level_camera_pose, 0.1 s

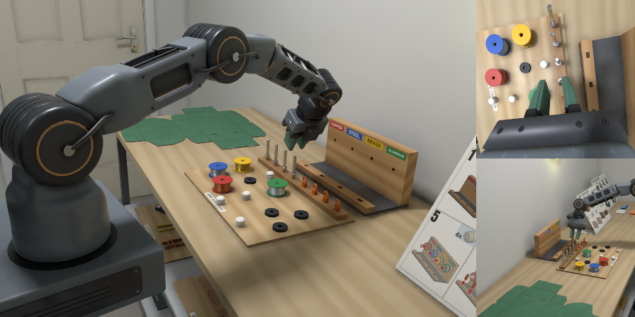R 157 382 1095, -22 85 47, 90 0 43, 24. Base. Camera 1314, 1 37 93, 100 -2 0
R539596524478585547590500543024 B500500500

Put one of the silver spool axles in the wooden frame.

R539597524478585548590499543024
